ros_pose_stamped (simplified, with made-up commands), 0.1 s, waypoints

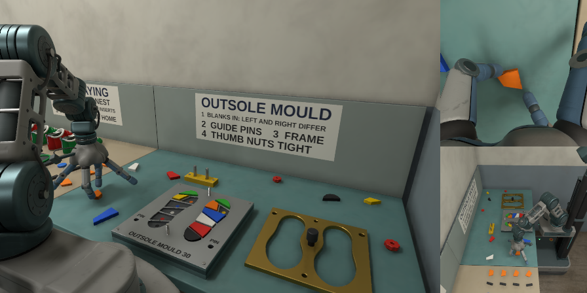R 373 385 29, 0 0 -100, 82 58 0, 55, tips 0 -37 157, 124 0 139, 0 37 157, -124 0 139. Base. Camera -133 -315 450, 84 42 -34, 44 -90 0
pose: {position: {x: 0.3727, y: 0.3851, z: 0.0285}, orientation: {x: 0.461, y: 0.887, z: 0.000, w: 0.000}}
gripper: {position: 0.0549}
thumb: {thumb_x: 0.0000, thumb_y: -0.0371, thumb_z: 0.1574}
index: {index_x: 0.1236, index_y: 0.0000, index_z: 0.1385}
middle: {middle_x: 0.0000, middle_y: 0.0368, middle_z: 0.1572}
ring: {ring_x: -0.1236, ring_y: 0.0000, ring_z: 0.1385}
base: {forward: 0.0000, left: 0.0000, turn_left: 0.000}

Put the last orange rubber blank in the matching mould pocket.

pose: {position: {x: 0.3732, y: 0.3851, z: 0.0174}, orientation: {x: 0.459, y: 0.888, z: 0.000, w: 0.000}}
gripper: {position: 0.0452}
thumb: {thumb_x: 0.0000, thumb_y: -0.0317, thumb_z: 0.1574}
index: {index_x: 0.1242, index_y: 0.0000, index_z: 0.1379}
middle: {middle_x: 0.0000, middle_y: 0.0316, middle_z: 0.1572}
ring: {ring_x: -0.1242, ring_y: 0.0000, ring_z: 0.1379}
base: {forward: 0.0003, left: 0.0000, turn_left: 0.000}
